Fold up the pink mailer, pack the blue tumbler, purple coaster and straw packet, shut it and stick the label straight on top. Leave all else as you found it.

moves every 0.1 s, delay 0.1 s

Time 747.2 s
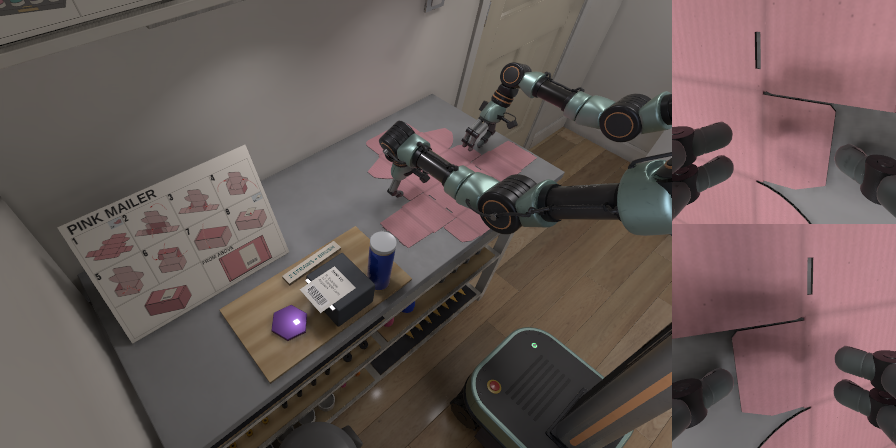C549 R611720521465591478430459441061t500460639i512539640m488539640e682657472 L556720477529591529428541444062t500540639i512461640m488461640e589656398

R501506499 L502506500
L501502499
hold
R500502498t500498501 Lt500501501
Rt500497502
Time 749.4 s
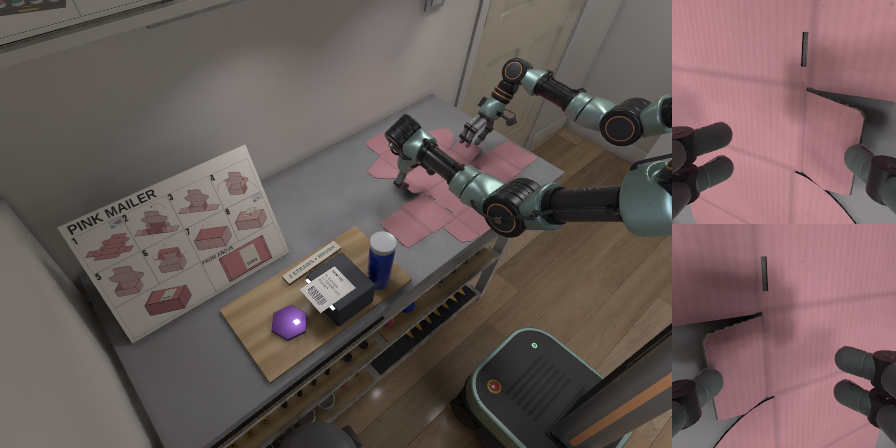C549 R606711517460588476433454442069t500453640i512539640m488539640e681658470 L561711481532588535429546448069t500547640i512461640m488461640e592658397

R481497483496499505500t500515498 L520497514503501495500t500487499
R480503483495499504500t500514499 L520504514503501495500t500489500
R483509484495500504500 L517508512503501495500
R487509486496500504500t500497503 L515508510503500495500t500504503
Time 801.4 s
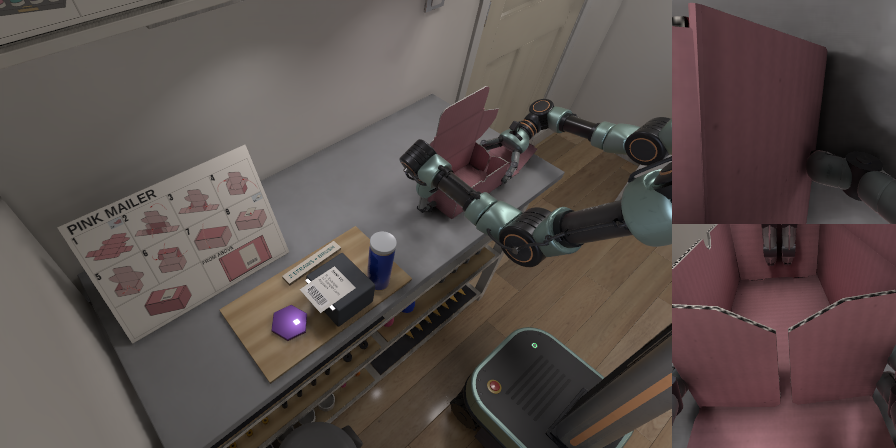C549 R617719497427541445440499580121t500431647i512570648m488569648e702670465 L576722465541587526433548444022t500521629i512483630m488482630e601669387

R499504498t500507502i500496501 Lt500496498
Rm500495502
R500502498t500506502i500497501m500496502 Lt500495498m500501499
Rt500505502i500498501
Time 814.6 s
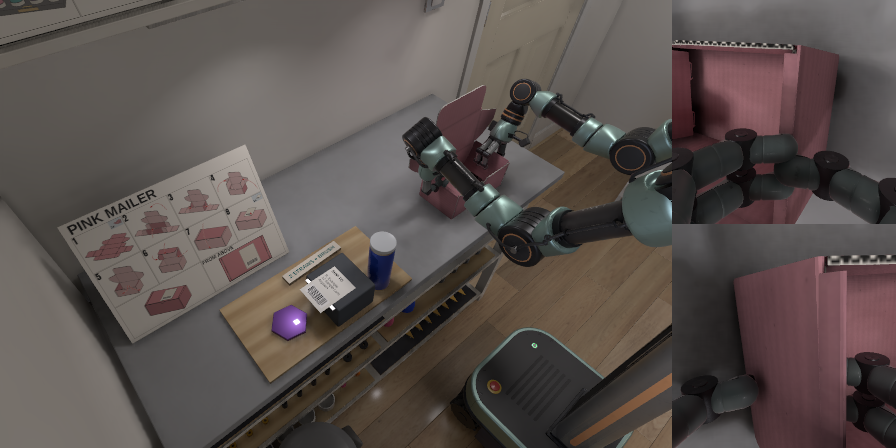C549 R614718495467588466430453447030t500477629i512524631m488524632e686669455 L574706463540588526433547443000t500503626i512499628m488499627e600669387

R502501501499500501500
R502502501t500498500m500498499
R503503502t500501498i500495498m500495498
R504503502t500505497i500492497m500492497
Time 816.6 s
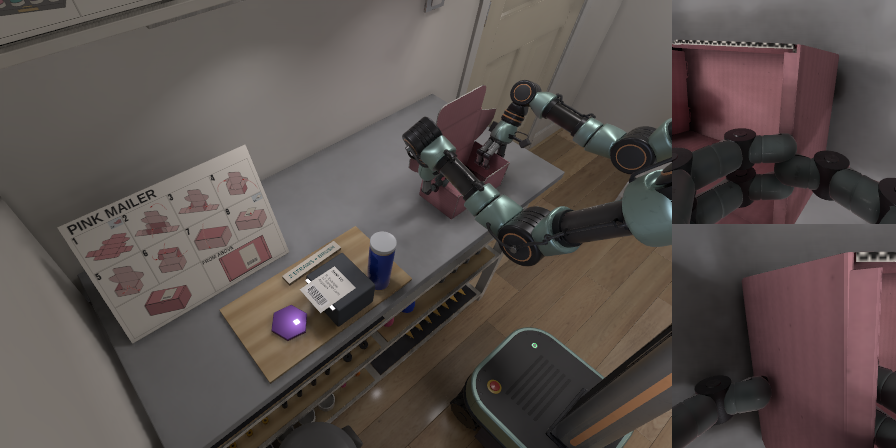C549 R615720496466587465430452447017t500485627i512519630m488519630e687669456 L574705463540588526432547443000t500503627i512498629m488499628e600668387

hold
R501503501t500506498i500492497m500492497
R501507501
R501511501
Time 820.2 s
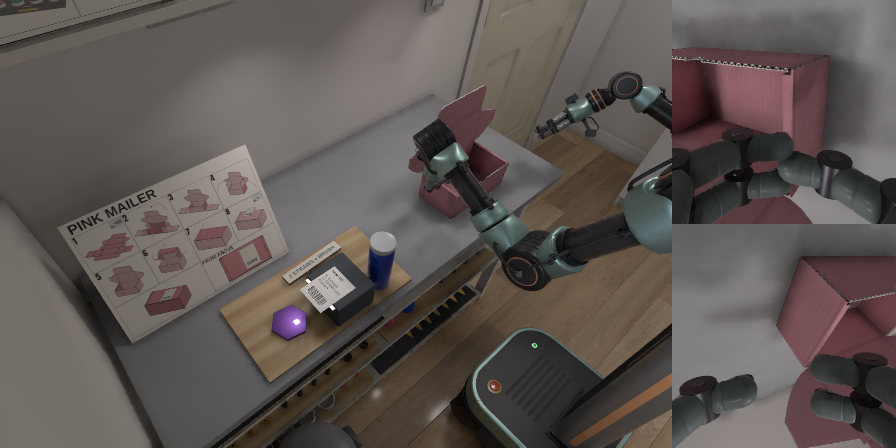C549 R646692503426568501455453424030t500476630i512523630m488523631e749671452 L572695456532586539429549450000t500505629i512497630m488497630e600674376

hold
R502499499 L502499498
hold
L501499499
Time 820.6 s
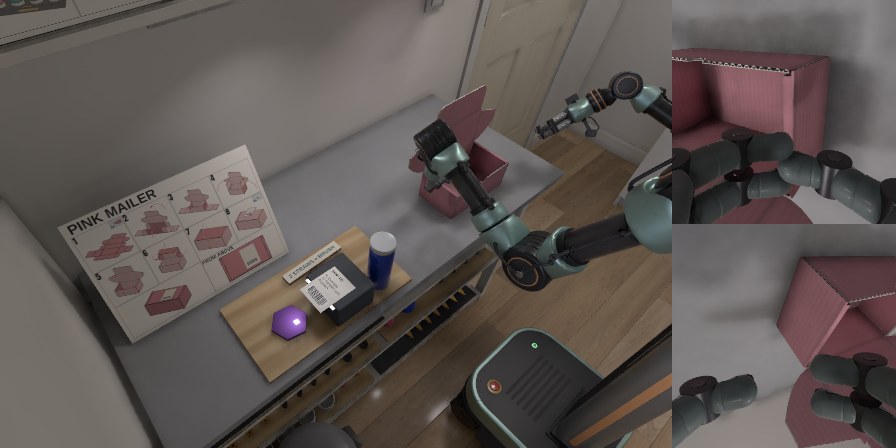C549 R647692503426568502455453424030t500476630i512523630m488523631e750671452 L573695456532586539429549450000t500505629i512497630m488497630e600674376

hold
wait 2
Lt500501502i500499501m500499502
Lt500512511i500491507m500490509
Lt500532519i500466519m500466519
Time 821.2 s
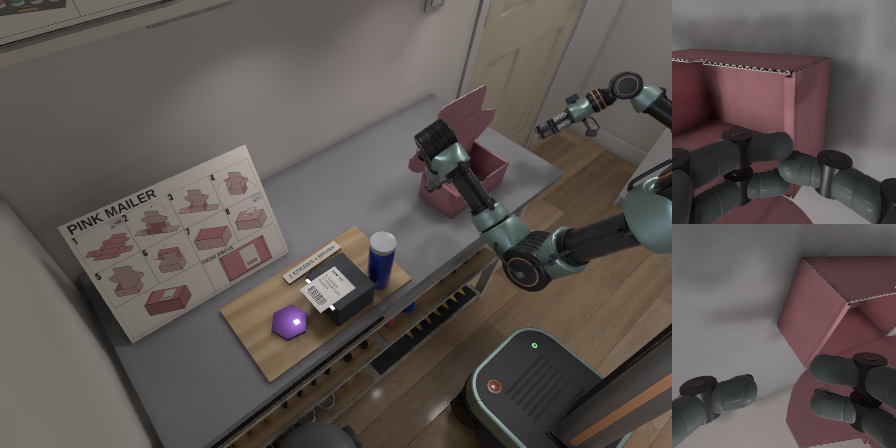C549 R647692503426568502455453424030t500476630i512523630m488523631e750671452 L573695456532586539429549450000t500508632i512495632m488495633e601674376

Lt500554516i500446517m500445517
Lt500553507i500446509m500444508
Lt500538498i500464499m500462498
Lt500519496i500482496m500480495
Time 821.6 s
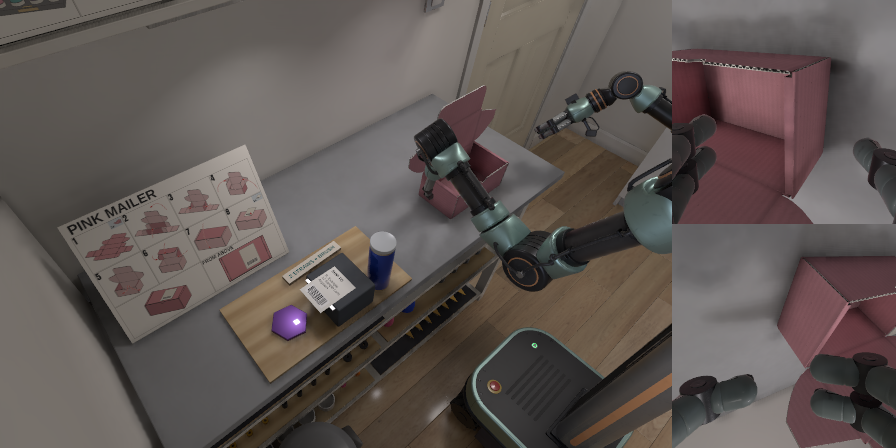C549 R647692503426568502455453424030t500476630i512523630m488523631e750671452 L573695456532586539429549450114t500567648i512437650m488435650e601674376

Lt500508498i500489497m500491497
hold
Lt500502499
B499503498
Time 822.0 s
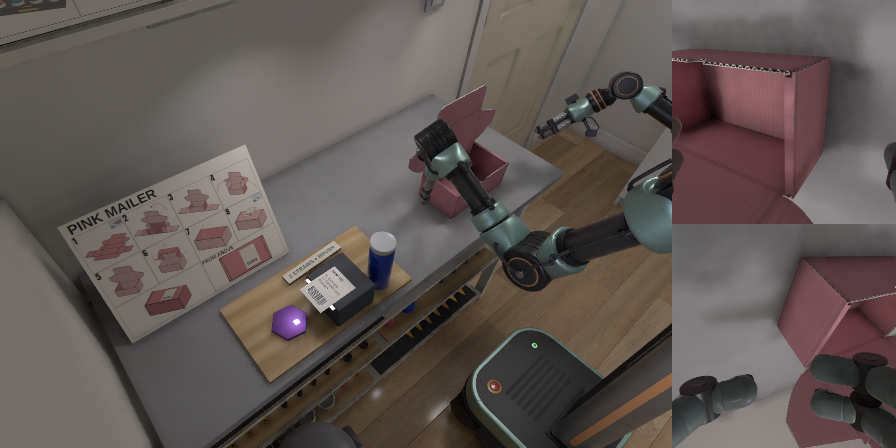C549 R647692503426568502455453424030t500476630i512523630m488523631e750671452 L573695456532586539429549450126t500575646i512426647m488426647e601674376

B497513492
B494528482
B492543472
B490551467
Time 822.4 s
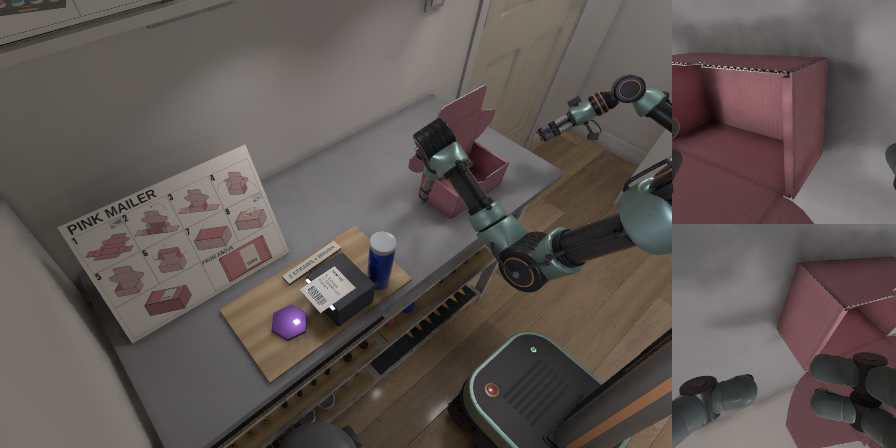C549 R647693497426567505452453426030t500476630i512523630m488523631e747671441 L571695454534586537426549453126t500576645i512426647m488426646e594674371

B490555464
B491550467
B493538475
Lt500500501 B495523484
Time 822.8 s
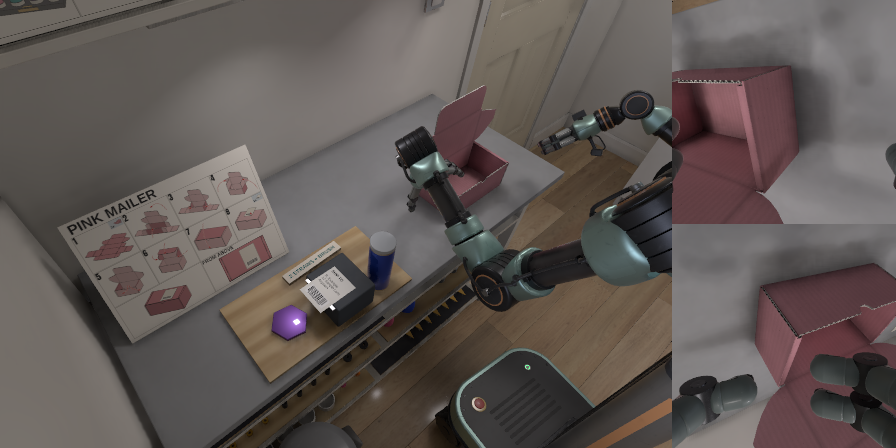C549 R643692484427568511446454430030t500476630i512523630m488523631e741671424 L564695447537586535423550460126t500576645i512426647m488426647e583674366

hold
hold
Lt500499500
hold
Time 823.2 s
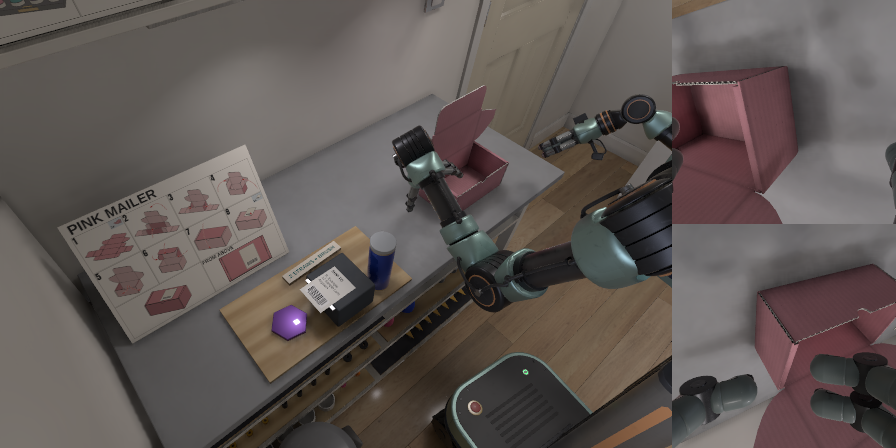C549 R644693483427568512445453431030t500476630i512523630m488523631e738671418 L564695448538586534422549461126t500576646i512426647m488426647e580674364

hold
hold
hold
hold
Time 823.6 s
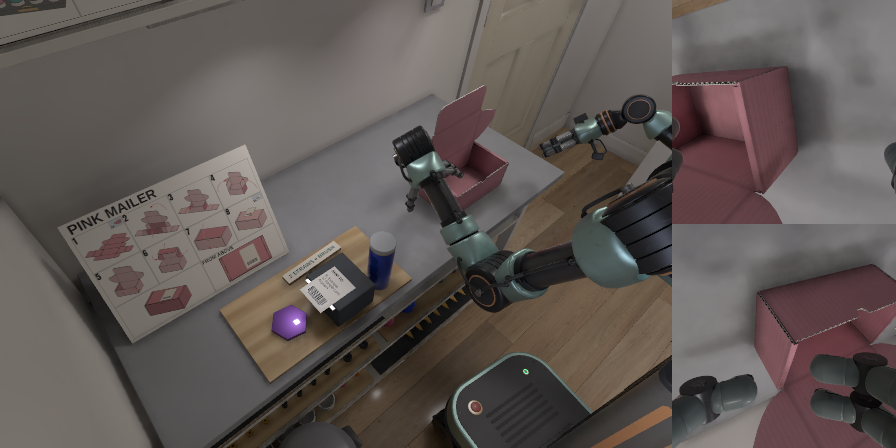C549 R644692482427568512445453431030t500476630i512523630m488523631e738671418 L564695447538586534422549461126t500575646i512426647m488426647e579674364

hold
L478499484496493502500t500493500i500508500m500508500
L454499469491487503500t500488500i500512500m500512500
L441500460489483504500t500489500i500511500m500511500
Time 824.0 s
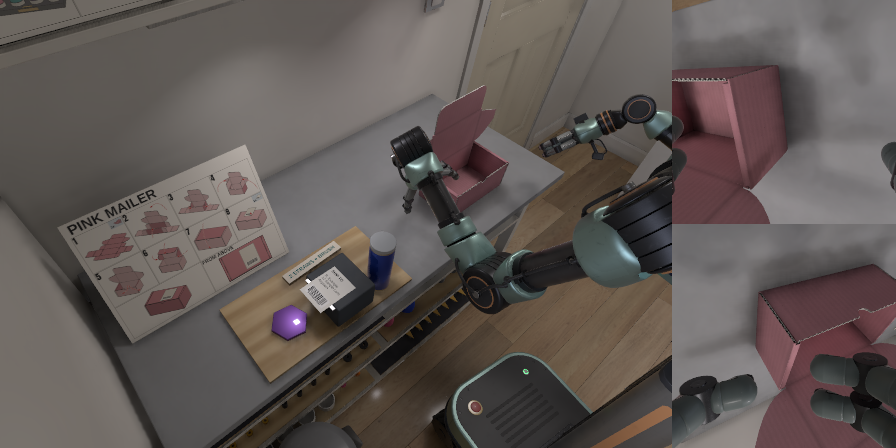C549 R644693483427568512445453431030t500476630i512523630m488523631e738671418 L555695442533589532425545451118t500568646i512433647m488433647e573673359

L442500460489481503500t500491499i500510499m500511499
L444499459489480504500t500493500i500511500m500511500
L447498459489480504500t500494500i500504500m500504500
L449498457489479504500t500494500i500504500m500504500
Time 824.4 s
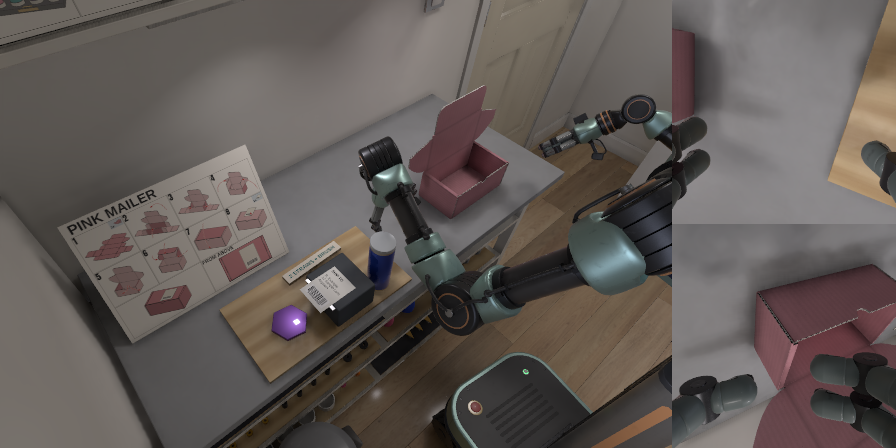C549 R644692482427568512445453431030t500476630i512523630m488523631e738671418 L534695427522594526438534429097t500559646i512445647m488445647e560669349

L449498455489477504500t500503500m500503500
L450498453489476504500t500498501i500508500m500509500
L450498451489475504500t500498500i500501500m500501500
L452500451489474504500t500493500i500504500m500504500
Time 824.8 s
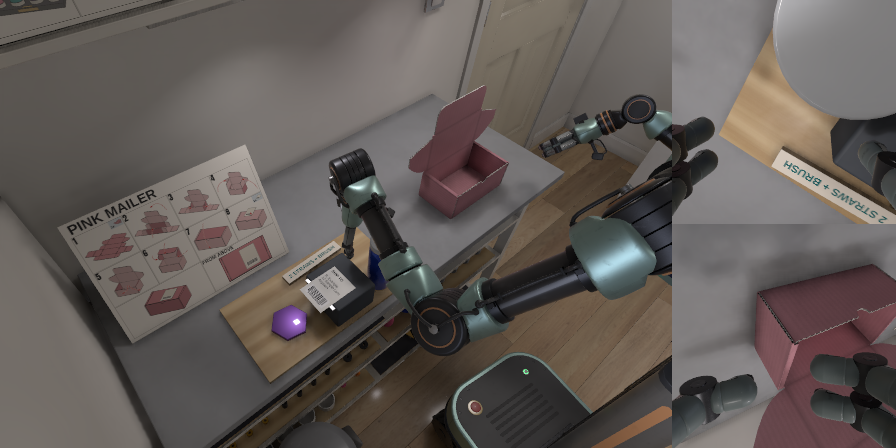C549 R644692482427568512445453431030t500476630i512523630m488523631e738671418 L512695408510598515464518409090t500557646i512449647m488450647e548661336

L453502451490472504500t500498499i500498500m500497500
L454506451491470503500
L456510451492469502500
L457517451494468502500
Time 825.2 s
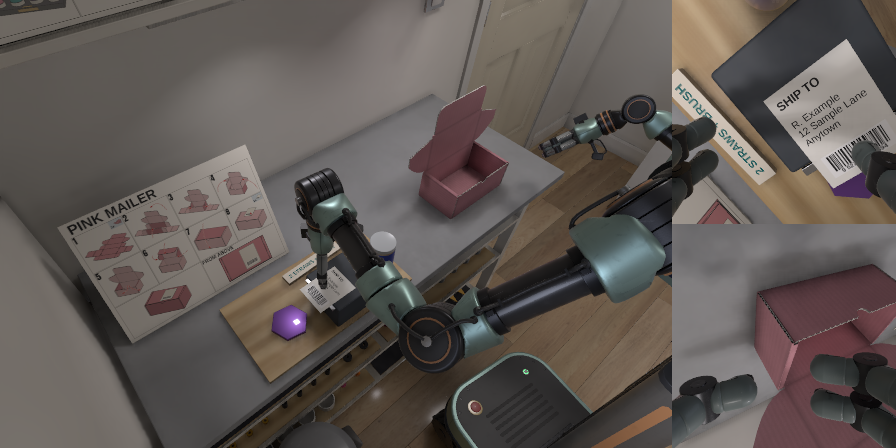C549 R644692482427568512445453431030t500476630i512523630m488523631e738671418 L490697386501600503509502400088t500553646i512448647m488448647e539650323

L460522452497468502500
L469522462500473501500
L479519472501480501500
L491511486501489501500
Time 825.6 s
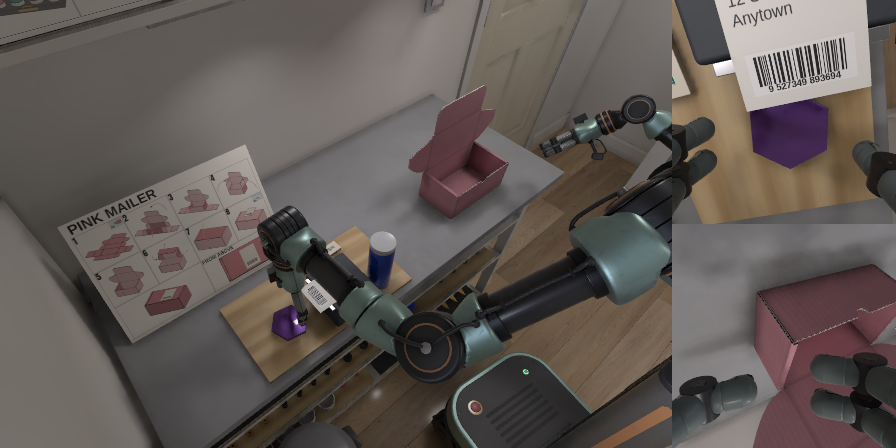C549 R644692482427568512445453431030t500476630i512523630m488523631e738671418 L476706370500600501546501411088t500554645i512448647m488448647e537645317

hold
hold
hold
hold
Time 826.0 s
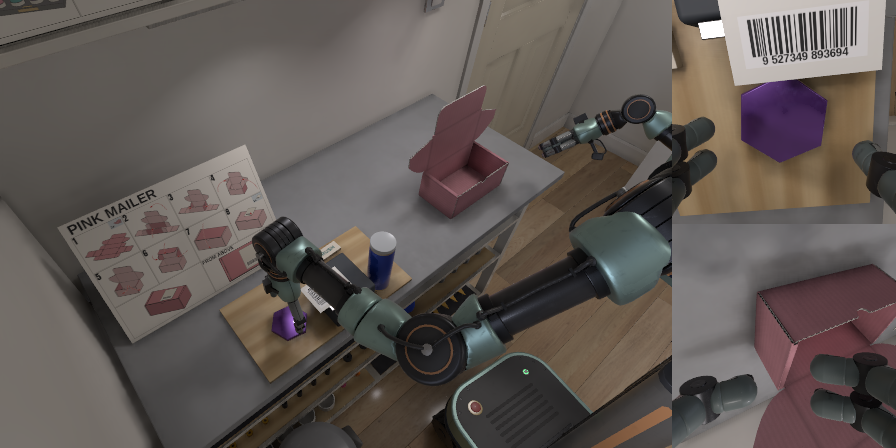C549 R644692482427568512445453431030t500476630i512523630m488523631e738671418 L475707369499600501549501413088t500554645i512448647m488448647e537645317

hold
L500499500
L500499501
hold
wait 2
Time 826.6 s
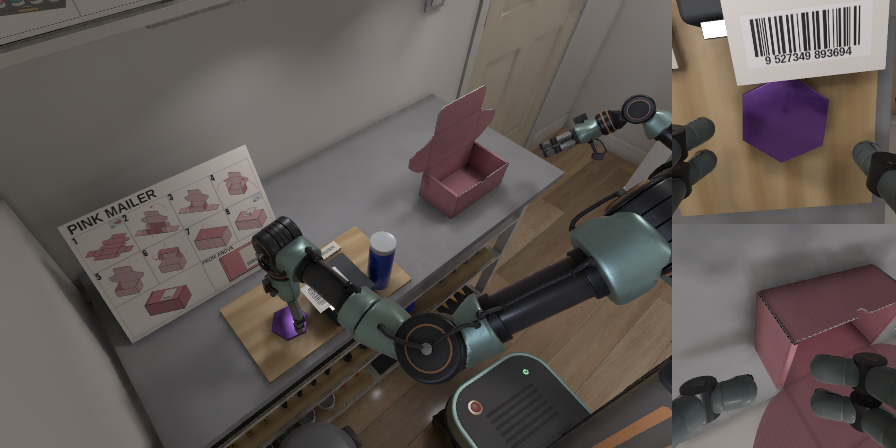C549 R644692482427568512445453431030t500476630i512523630m488523631e738671418 L475708369499600501549501413088t500554645i512448647m488448647e537645317

L501514500500501500500
L500528500
L501532501501501500500
L501526500
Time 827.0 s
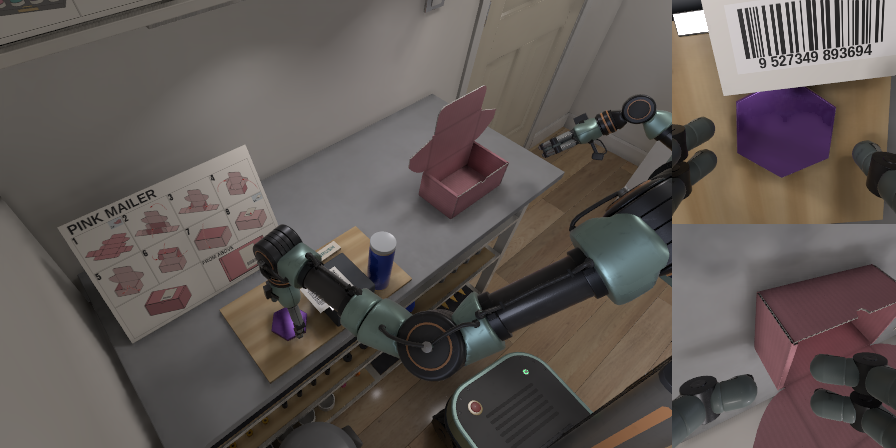C549 R644692482427568512445453431030t500476630i512523630m488523631e738671418 L475715369500600501548501412088t500554645i512448647m488448647e538648320

L501518499
L501510499
hold
L501503499
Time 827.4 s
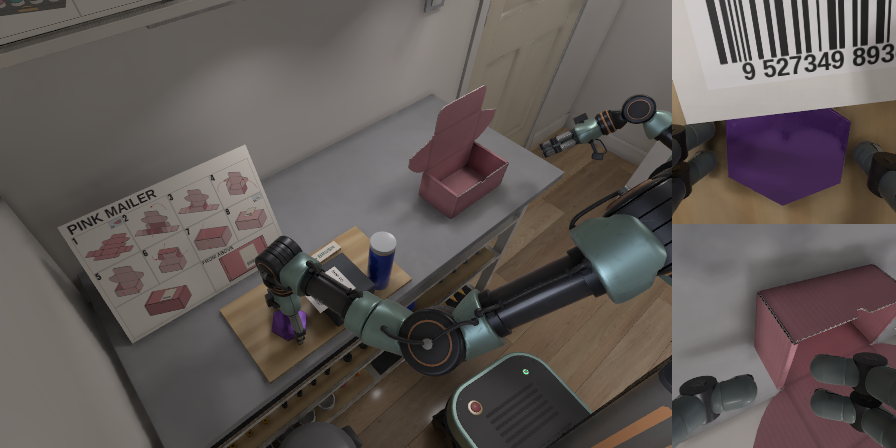C549 R644692482427568512445453431030t500476630i512523630m488523631e738671418 L475721369499600501548501412089t500554645i512448647m488448647e540651323

hold
hold
Lt500494500i500505500m500505500
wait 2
Li500505500m500505500
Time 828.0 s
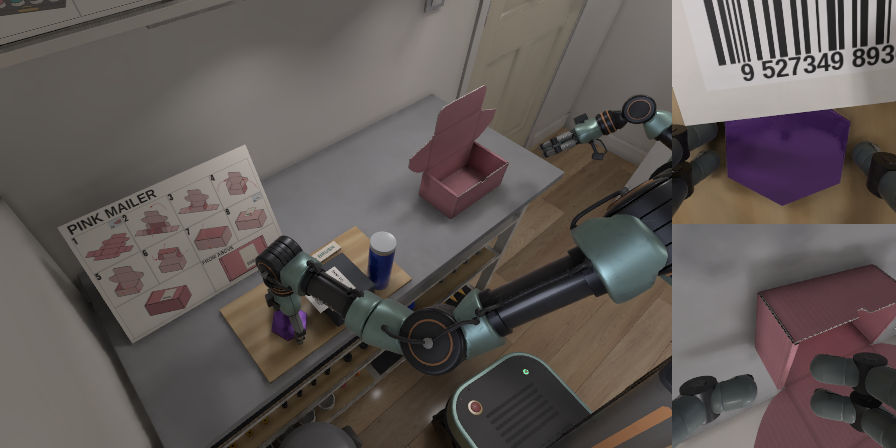C549 R644692482427568512445453431030t500476630i512523630m488523631e738671418 L475722369499600501548501412085t500553645i512451646m488451646e540651323

Li500505500m500505500
Lt500500501i500505500m500505500
Li500505500m500505500
Li500505500m500505500
Li500505500m500505500
Lt500499500i500505500m500505500
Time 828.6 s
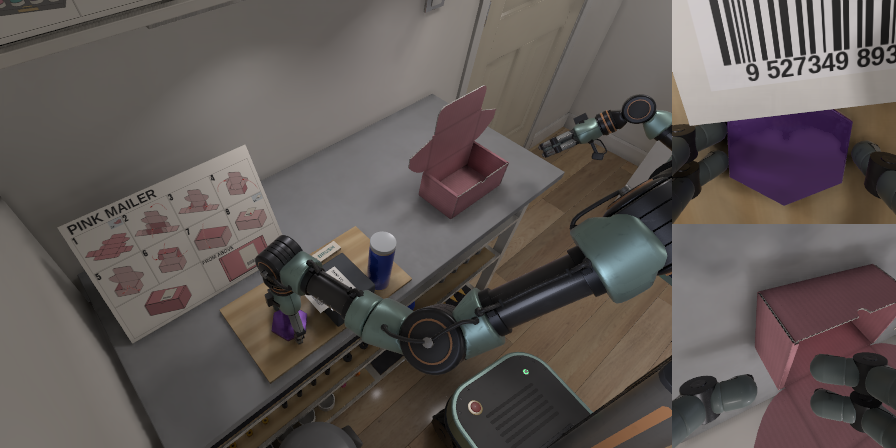C549 R644692483427568512445453431030t500476630i512523630m488523631e738671418 L475721369499600501548501412079t500553645i512457646m488457646e540651324

Li500505500m500505500
Li500505500m500505500
L502503498500500500500i500505500m500505500
Li500505500m500505500
Li500505500m500500501
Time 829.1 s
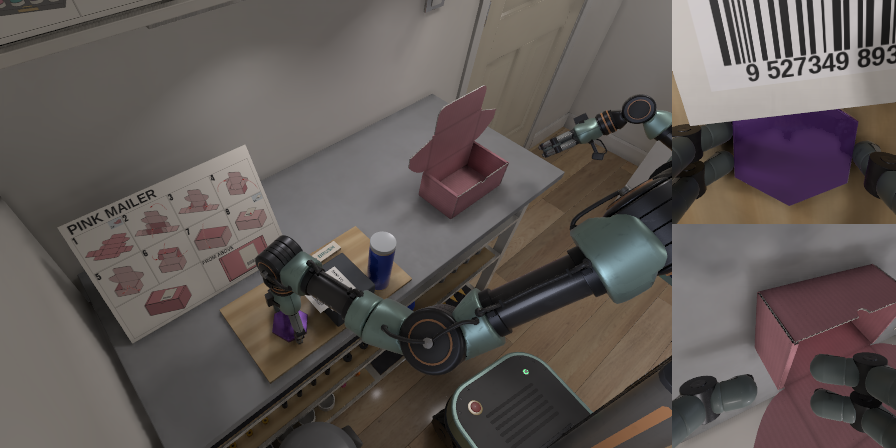C549 R644692483427568512445453431030t500476630i512523630m488523631e738671418 L475722369499600501548502412076t500553645i512460646m488460646e540651323

hold
Lt500493500i500502500m500502500
Lt500490500i500503500m500504500
L502505499
L501508499i500504500m500506500
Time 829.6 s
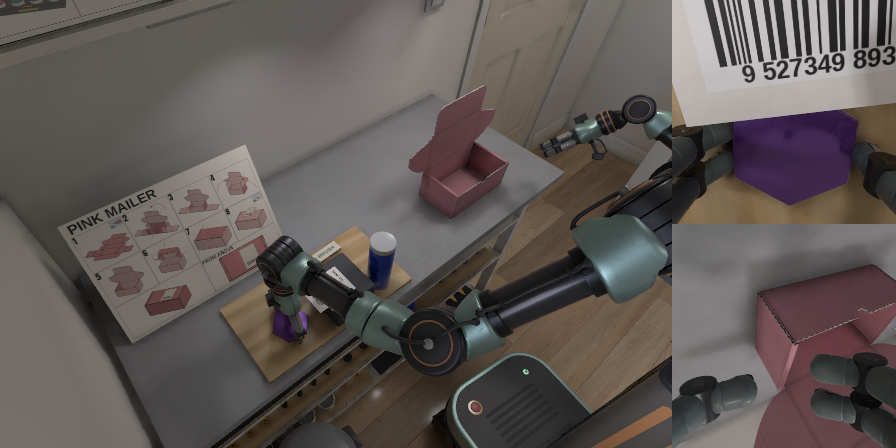C549 R644692482427568512445453431030t500476630i512523630m488523631e738671418 L475721369499600502548502412075t500552645i512460646m488460647e540651323

L501511499m500505500
L501513499
L501512498
L502509498
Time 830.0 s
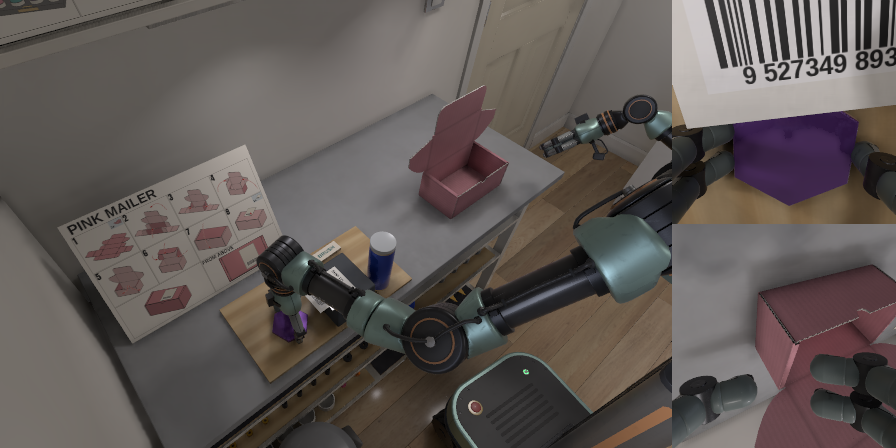C549 R645692482427567512445453431030t500476630i512523630m488523631e738671418 L475722369498600501548502412074t500552645i512461646m488460646e540652324

L502503498
L502497498
L499482498498503501500
L495461498494508503500i500506500m500506500
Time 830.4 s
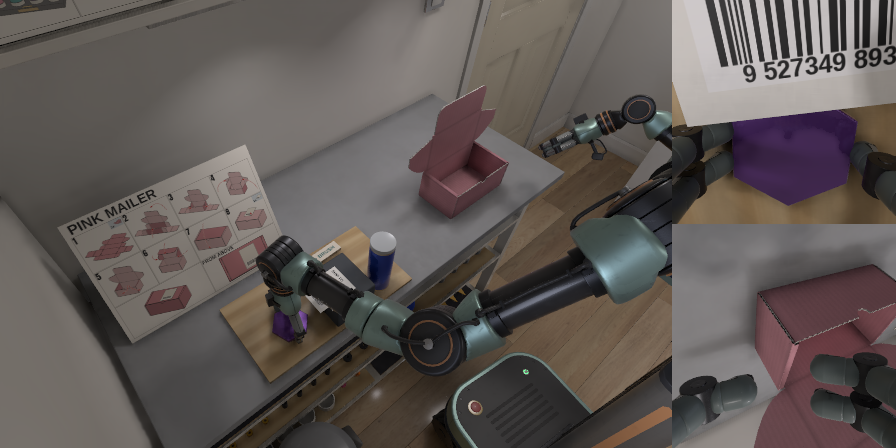C549 R644693483428568512445453431030t500476630i512523630m488523631e738671418 L475721369499600501548501412074t500551645i512460647m488460647e539651322

L492446503492512505500
L490444511492515507500
L497452523495516505500
L509462535499515501500
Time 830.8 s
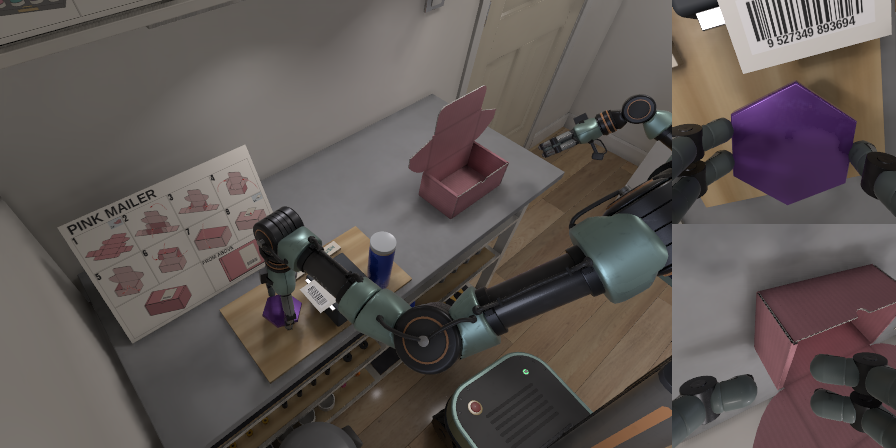C549 R644692482427568512445453431030t500476630i512523630m488523631e738671418 L471703371492599493534496406073t500550645i512460647m488460647e536647323

L521472543501513498500
L528479545503512496500
L531482547504511495500
L530484546504511495500
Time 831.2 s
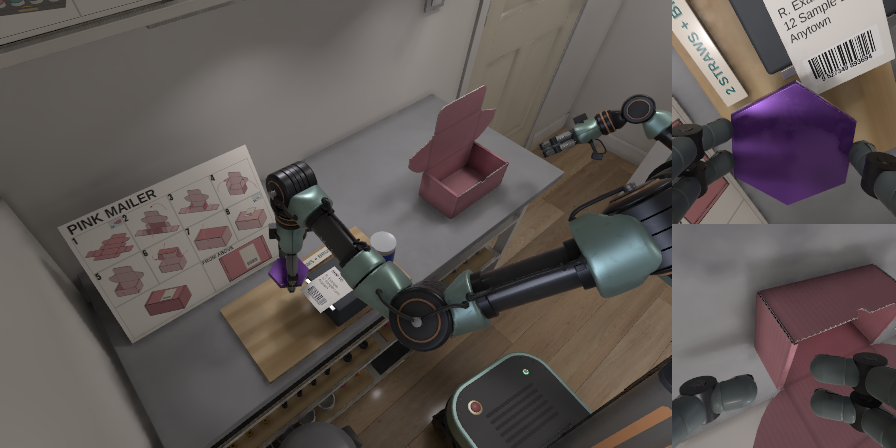C549 R644692483427568512445453431030t500476630i512523630m488523631e738671418 L479690390493600496512497401073t500550645i512460647m488460647e537650337

L526487542504509496500
L520490532503507497500
L513493520502505498500
hold
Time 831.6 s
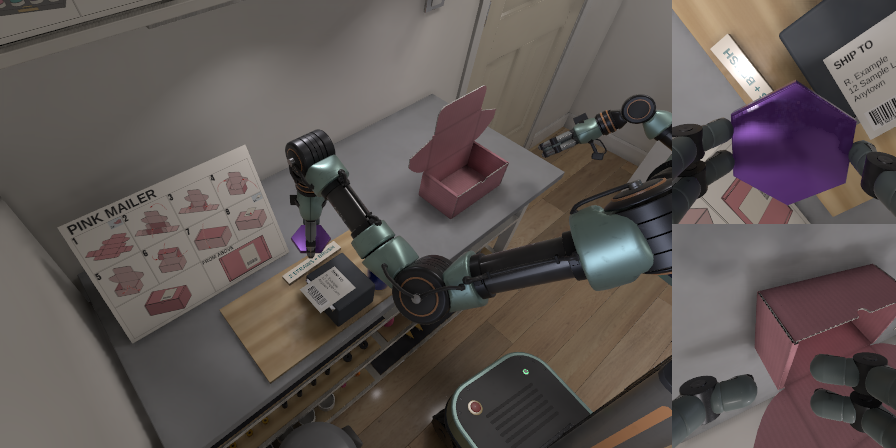C549 R644692483427568512445453431030t500476630i512523630m488523631e738671418 L489685406498600501500501400073t500550645i512460647m488460647e540652348

L502499501
hold
hold
hold
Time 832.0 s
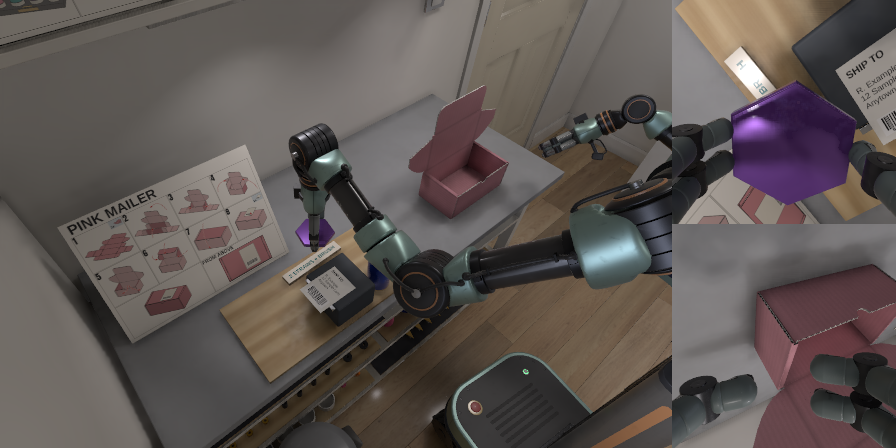C549 R644692482427568512445453431030t500476630i512523630m488523631e739671418 L490685407498600502499502400073t500550645i512460647m488460647e540652349

B500500499
B496500492
B490501477
B482503460
B476505446
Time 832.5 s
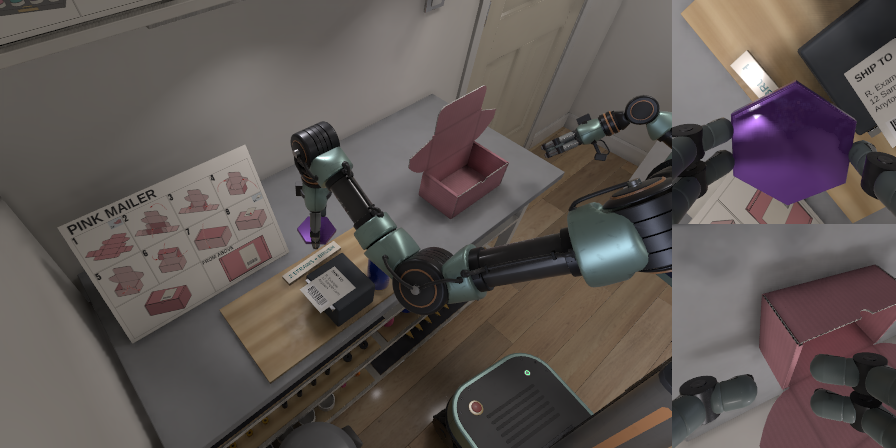C549 R647693482428568514443453433030t500476630i512523630m488523631e741671414 L491686411499600502496502400073t500550645i512460647m488460647e541652350

B471506435
B470506430
B468506426
B470505431
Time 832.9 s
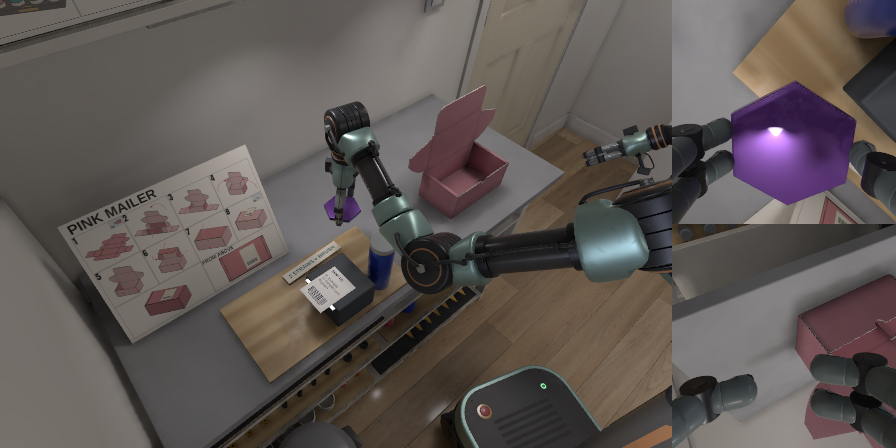C549 R678692469432568529430453445030t500476630i512523630m488523631e757671381 L511685430499600502476502403073t500550645i512460647m488460647e548652364

B474505439
B480504451
B485503465
B492501482
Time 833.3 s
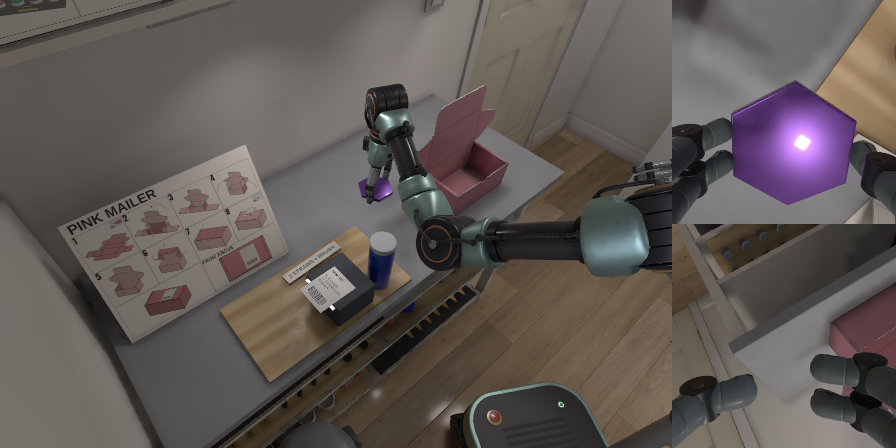C549 R699692456437567539423453457030t500476630i512523630m488523631e763671361 L528685443499600503462502408073t500550645i512460647m488460647e553652371

hold
hold
hold
hold
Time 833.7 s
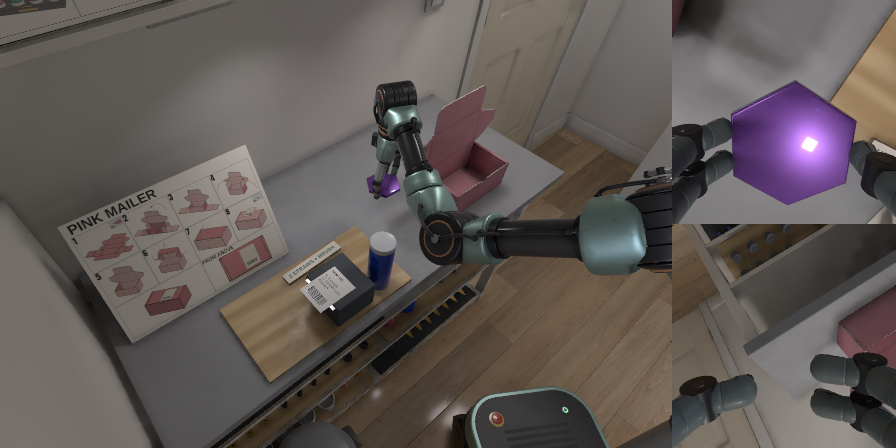C549 R703693454439568540422453459030t500476630i512523630m488523631e764671356 L532685446499600502459502409073t500550645i512460647m488460647e555652373

hold
L522502496503507501500
L544507496505514502500
L555510502506516502500
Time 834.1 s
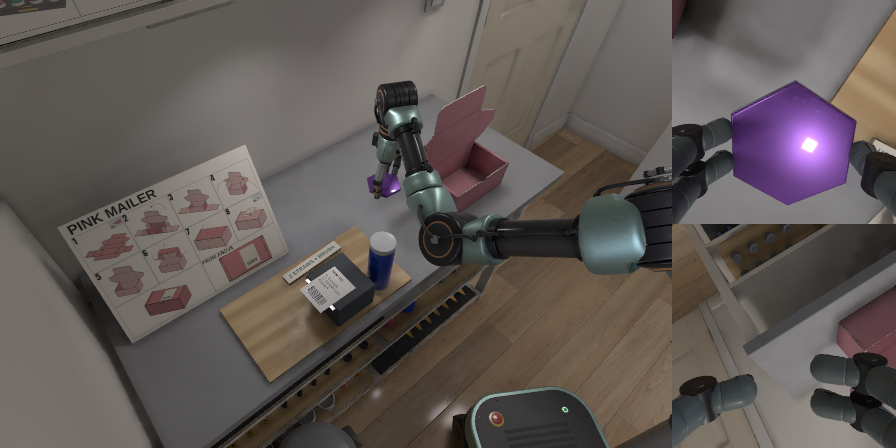C549 R703692453439568540422453459030t500476630i512523630m488523631e764671356 L537686446499600505453504412073t500550645i512460647m488460647e557656369

L555508511505514501500
L551507520504511500500
L549507526503509500500
L546505529502507501500
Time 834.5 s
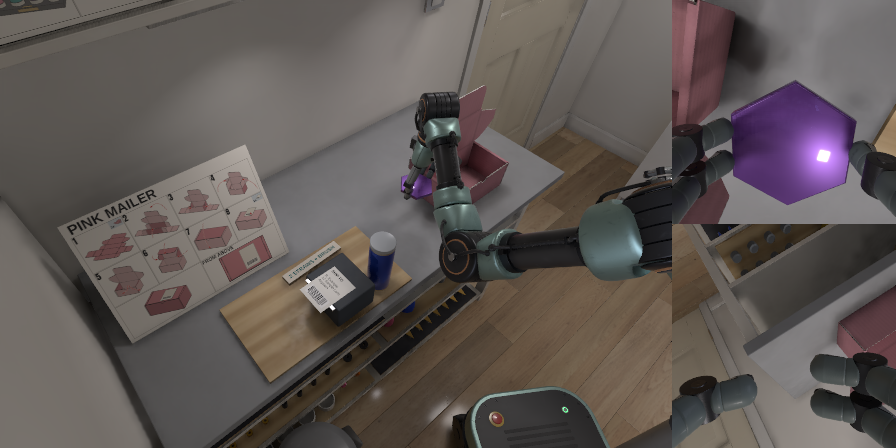C549 R703692453439568541422453459030t500476630i512523630m488523631e764671356 L556690450498599512439508421073t500550645i512460647m488460647e568663371

L545503530502507501500
L545503531501507501500
L544504531501507502500
R500499499 L543508530499508505500
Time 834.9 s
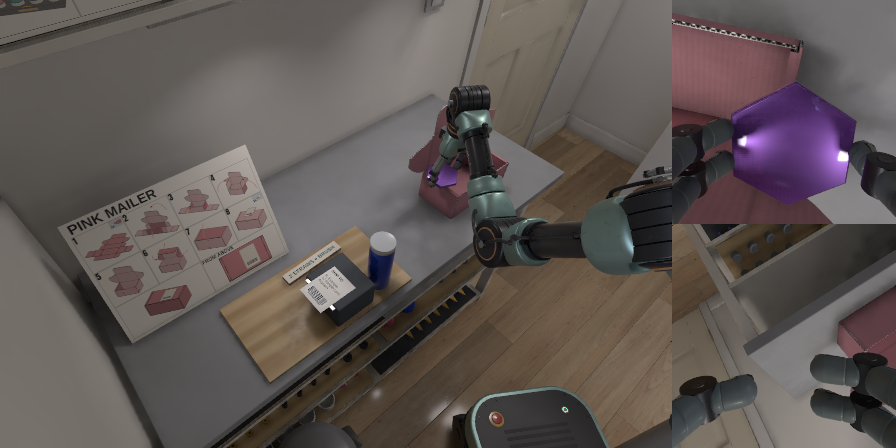C549 R703692453439568540422453459030t500476630i512523630m488523631e764671356 L577692464498599514430509429073t500550645i512460647m488460647e591664385

L538514527498509506500
L523526519496506503500
L507537511495503499500
L498540505495501496500
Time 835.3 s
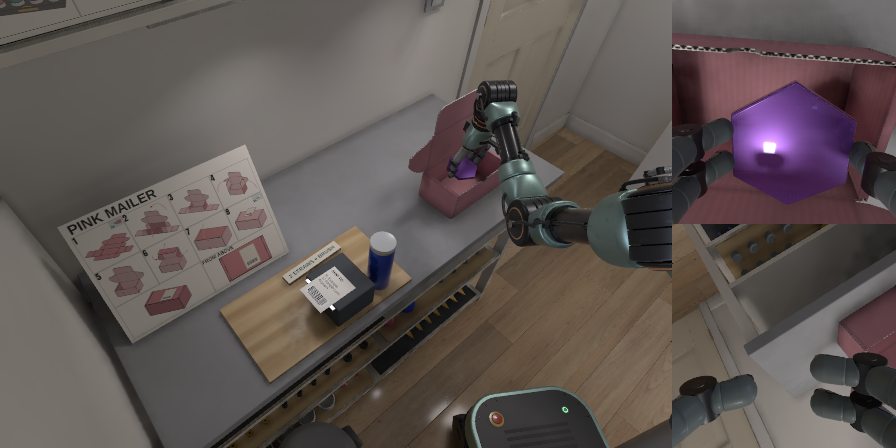C549 R703693453438568540422453459030t500476630i512523630m488523631e764671356 L590699474494599511423502436073t500550645i512460647m488460647e602660391

L496537502496500496500
L498531501497499497500
L500526499498500497500
L500520499499500498500
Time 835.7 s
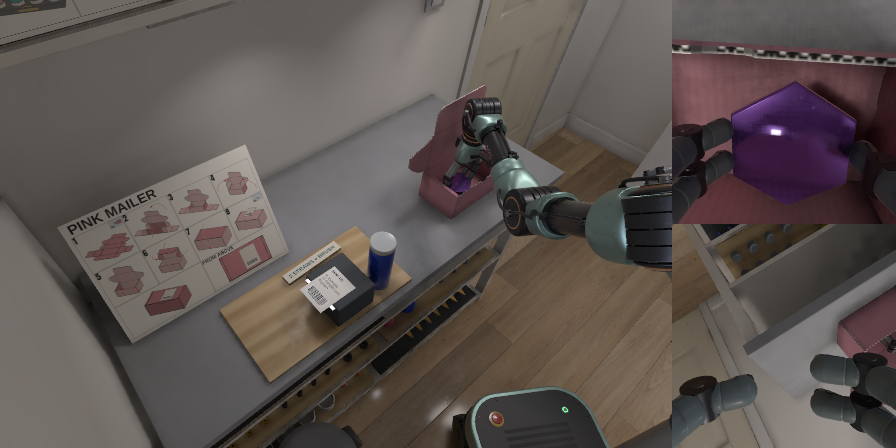C549 R703692453439568540422453459030t500476630i512523630m488523631e764671356 L590716476499600503423501436073t500550645i512460647m488460647e599656395

L499515498499500499500
L499511498499500499500
L500506499
hold
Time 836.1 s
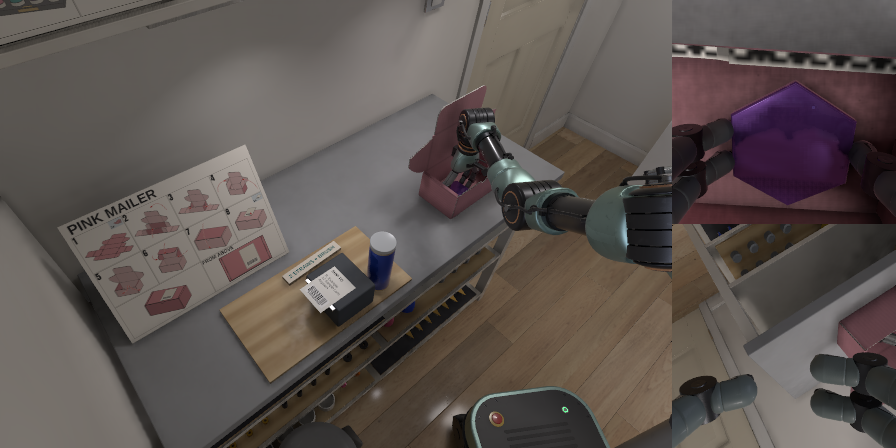C549 R703692453438568540422453459030t500476630i512523630m488523631e764671356 L590722476501600501423501437073t500550645i512460647m488460647e599655396

hold
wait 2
L499498499t500496501i500503500m500503500
L499497499t500501500i500501500m500501500
Lt500501500i500498500m500498500
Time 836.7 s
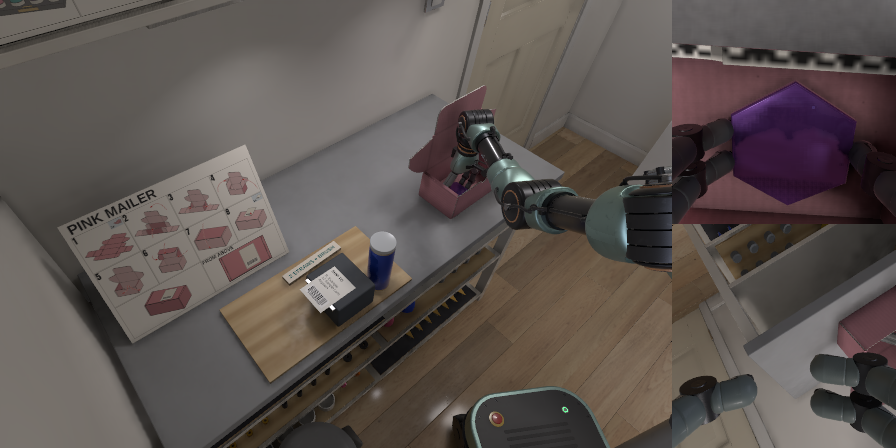C549 R703692453438568540422453459030t500476630i512523630m488523631e764671356 L590723476501600501423502437074t500551645i512460647m488460647e599655396

L500494498t500502500i500497500m500497500
L500477498502500502500t500503500i500495500m500495500
L500457498504500504500i500491500m500491500
L501443495507500505500t500499500
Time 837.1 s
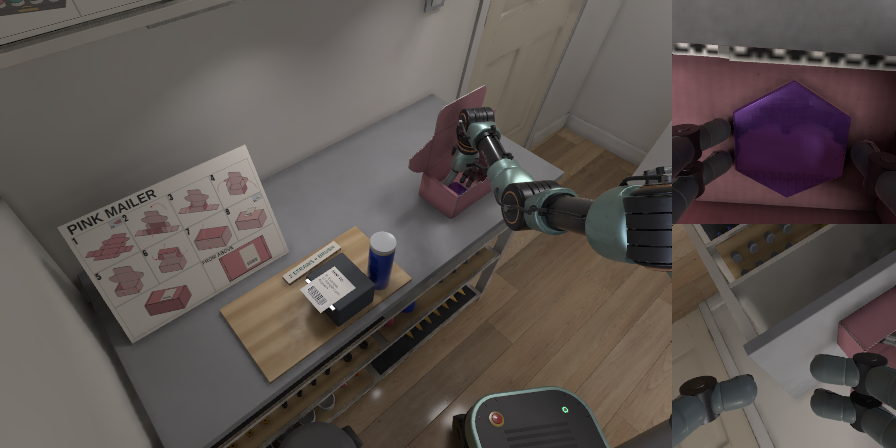C549 R703693453438568540422453459030t500476630i512523630m488523631e764671356 L590716476499600503423502437080t500554645i512456647m488456647e600657394

L501441491507500506500t500497500
L501456492505500505500
L501480496
hold
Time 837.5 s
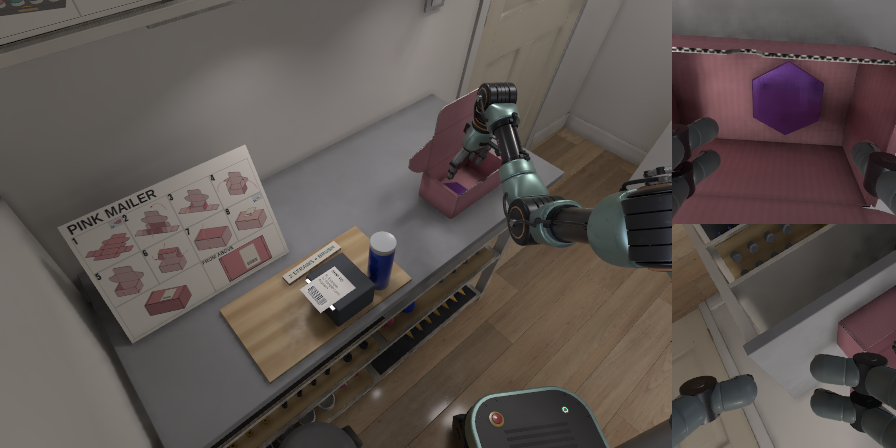C549 R703692453438568540422453459030t500476630i512523630m488523631e764671356 L590697474493599512422502437085t500552645i512450647m488450647e602661391

L499499500500500500500
hold
L499499498t500496501i500501500m500501500
L484498485501493498500t500488501i500509500m500509500
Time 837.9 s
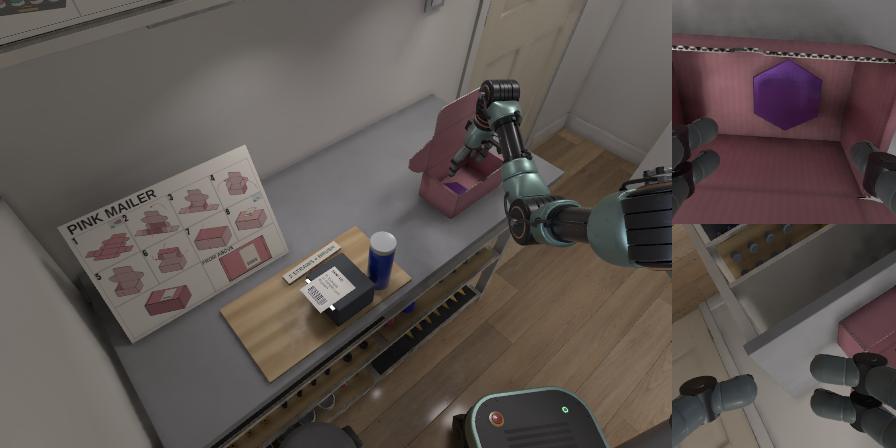C549 R703692454438568540422453459030t500476630i512523630m488523631e764671356 L590696474492599512422502437084t500551645i512450647m488450647e603661391

L463497469502484496500t500487500i500511500m500511500
L448498457502478495500t500491500i500511500m500511500
L444501454502476496500i500512500m500512500
L444504455500476497500t500496500i500510500m500510500
